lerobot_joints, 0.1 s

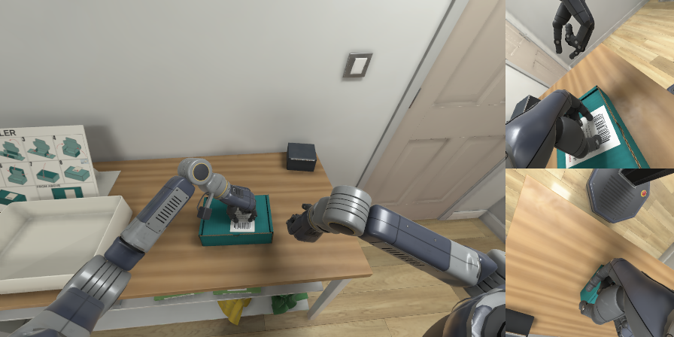R joints 62 61 -91 127 46 -87 -108, 435 -186 155, 88 -4 -47, -44 26 -86, 9, tips 15 30 124, 15 64 125, 7 44 74, -10 40 66, -21 39 60. L joints 17 48 -55 77 68 -82 -51, 478 -16 83, 0 0 -100, 4 100 0, 16, tips 15 -25 124, 15 -69 126, 6 -44 74, -10 -40 66, -22 -39 60. Torso joints 588. Base. Camera 115 -10 653, 72 -7 -69, -10 -99 0
{"right_j1.pos": 62.2, "right_j2.pos": 61.0, "right_j3.pos": -91.4, "right_j4.pos": 127.3, "right_j5.pos": 46.0, "right_j6.pos": -86.8, "right_j7.pos": -108.2, "right_grip.pos": 9, "right_thumb_x.pos": 15.4, "right_thumb_y.pos": 29.8, "right_thumb_z.pos": 124.2, "right_index_x.pos": 15.3, "right_index_y.pos": 63.6, "right_index_z.pos": 125.4, "right_middle_x.pos": 6.6, "right_middle_y.pos": 44.1, "right_middle_z.pos": 73.9, "right_ring_x.pos": -9.8, "right_ring_y.pos": 40.1, "right_ring_z.pos": 66.3, "right_little_x.pos": -21.5, "right_little_y.pos": 38.9, "right_little_z.pos": 59.7, "left_j1.pos": 16.7, "left_j2.pos": 47.6, "left_j3.pos": -54.7, "left_j4.pos": 77.0, "left_j5.pos": 67.8, "left_j6.pos": -81.9, "left_j7.pos": -51.5, "left_grip.pos": 17, "left_thumb_x.pos": 15.4, "left_thumb_y.pos": -25.0, "left_thumb_z.pos": 124.4, "left_index_x.pos": 15.2, "left_index_y.pos": -68.5, "left_index_z.pos": 125.7, "left_middle_x.pos": 6.3, "left_middle_y.pos": -43.6, "left_middle_z.pos": 74.0, "left_ring_x.pos": -9.9, "left_ring_y.pos": -40.3, "left_ring_z.pos": 66.0, "left_little_x.pos": -21.6, "left_little_y.pos": -39.0, "left_little_z.pos": 59.6, "t1.pos": 587.7, "forward.pos": 0.0, "left.pos": 0.0, "turn_left.pos": 0.0}

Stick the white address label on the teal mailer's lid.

{"right_j1.pos": 62.0, "right_j2.pos": 60.9, "right_j3.pos": -91.6, "right_j4.pos": 127.2, "right_j5.pos": 45.7, "right_j6.pos": -86.9, "right_j7.pos": -107.9, "right_grip.pos": 9, "right_thumb_x.pos": 15.5, "right_thumb_y.pos": 29.7, "right_thumb_z.pos": 124.2, "right_index_x.pos": 15.2, "right_index_y.pos": 64.0, "right_index_z.pos": 125.4, "right_middle_x.pos": 6.5, "right_middle_y.pos": 44.0, "right_middle_z.pos": 73.9, "right_ring_x.pos": -9.9, "right_ring_y.pos": 40.1, "right_ring_z.pos": 66.3, "right_little_x.pos": -21.3, "right_little_y.pos": 38.8, "right_little_z.pos": 59.8, "left_j1.pos": 18.3, "left_j2.pos": 45.7, "left_j3.pos": -55.5, "left_j4.pos": 81.3, "left_j5.pos": 66.6, "left_j6.pos": -83.2, "left_j7.pos": -49.5, "left_grip.pos": 17, "left_thumb_x.pos": 15.1, "left_thumb_y.pos": -25.0, "left_thumb_z.pos": 124.4, "left_index_x.pos": 15.2, "left_index_y.pos": -68.4, "left_index_z.pos": 125.7, "left_middle_x.pos": 6.2, "left_middle_y.pos": -43.9, "left_middle_z.pos": 73.2, "left_ring_x.pos": -9.8, "left_ring_y.pos": -40.4, "left_ring_z.pos": 65.2, "left_little_x.pos": -21.4, "left_little_y.pos": -39.0, "left_little_z.pos": 59.7, "t1.pos": 587.8, "forward.pos": 0.0, "left.pos": -0.1, "turn_left.pos": 0.0}
